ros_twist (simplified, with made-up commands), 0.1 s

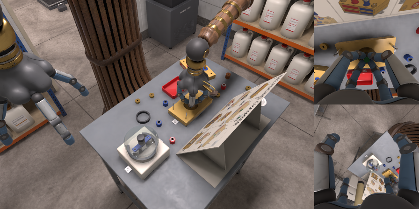R 412 -627 373, 0 0 -100, 10 99 0, 195, tips 0 -110 179, 109 0 179, 0 109 179, -109 0 179. L 553 -129 60, 0 0 -100, 54 -84 0, 15, tips 0 18 179, 18 0 178, 0 -17 179, -17 1 179. Base. Camera 868 -687 816, -43 46 -78, 76 65 -5

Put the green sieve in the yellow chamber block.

right_twist: {linear: {x: 0.000, y: 0.000, z: 0.000}, angular: {x: 0.00, y: 0.00, z: 0.00}}
right_gripper: {position: 0.195}
right_thumb: {thumb_x: 0.000, thumb_y: 0.000, thumb_z: 0.000}
right_index: {index_x: 0.000, index_y: 0.000, index_z: 0.000}
right_middle: {middle_x: 0.000, middle_y: 0.000, middle_z: 0.000}
right_ring: {ring_x: 0.000, ring_y: 0.000, ring_z: 0.000}
left_twist: {linear: {x: -0.005, y: -0.001, z: -0.016}, angular: {x: 0.00, y: 0.00, z: 0.00}}
left_gripper: {position: 0.001}
left_thumb: {thumb_x: 0.000, thumb_y: 0.000, thumb_z: 0.000}
left_index: {index_x: 0.000, index_y: 0.000, index_z: 0.000}
left_middle: {middle_x: 0.000, middle_y: 0.000, middle_z: 0.000}
left_ring: {ring_x: 0.000, ring_y: 0.000, ring_z: 0.000}
cmd_vel: {linear: {x: 0.000, y: 0.000}, angular: {z: 0.00}}
